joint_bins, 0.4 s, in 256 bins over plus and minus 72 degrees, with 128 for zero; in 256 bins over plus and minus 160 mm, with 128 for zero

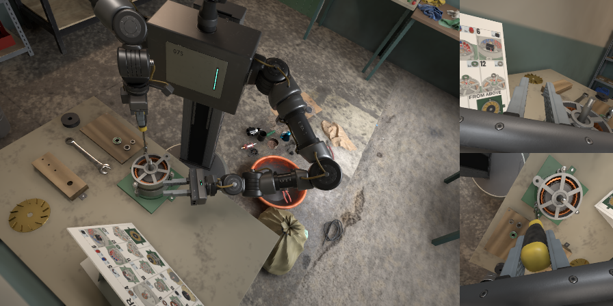R joints 147 12 -117 128 -45 35 -91, 362 -92 307, 1 -1 -100, 88 48 0, 29. L joints 72 47 -110 120 27 -3 -117, 510 57 196, 43 -90 1, -90 -43 0, 24. Torso joints 725. Base. Camera 858 215 973, -58 -1 -81, -27 95 18

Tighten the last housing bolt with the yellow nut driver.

127 128 128 129 128 126 129 0 128 128 128 128 128 128 128 56 128 128 128 128
